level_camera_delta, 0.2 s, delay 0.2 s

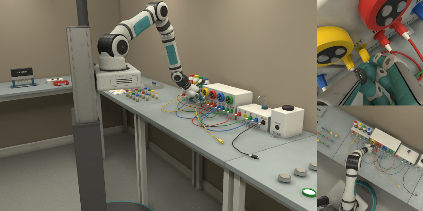R 262 523 1898, 64 75 19, -65 65 -38, 17, tips 0 29 95, 10 -3 147, -1 -7 133, 7 -12 113, -10 -2 146. Base. Camera 578, -1 27 96, 100 3 0

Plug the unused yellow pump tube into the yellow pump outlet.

R508499505508500485502t500499504i497501500m499500500r503497493l503496500 B500500500
